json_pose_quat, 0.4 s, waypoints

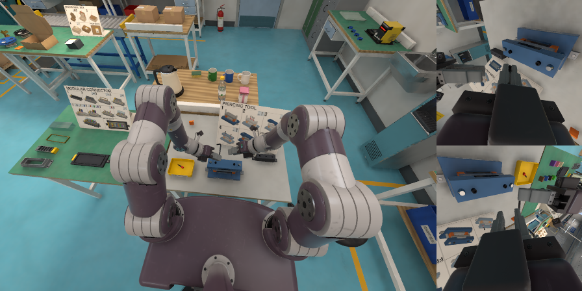R 407 -26 244, 15 64 -75, -34 75 57, 24. L 386 46 206, 12 -70 -70, 22 71 -67, 6. Base. Camera 11 6 913, 54 6 -84, 10 -99 0
{"right": {"position": [0.407, -0.026, 0.244], "rotation": [0.127, -0.137, 0.926, 0.328], "gripper": 0.024}, "left": {"position": [0.386, 0.046, 0.206], "rotation": [0.097, 0.083, 0.919, -0.374], "gripper": 0.006}, "base": [0.000, 0.000, 0.000]}

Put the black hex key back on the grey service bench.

{"right": {"position": [0.403, -0.087, 0.245], "rotation": [0.114, -0.339, 0.917, 0.179], "gripper": 0.094}, "left": {"position": [0.426, 0.094, 0.199], "rotation": [0.169, 0.360, 0.878, -0.266], "gripper": 0.000}}
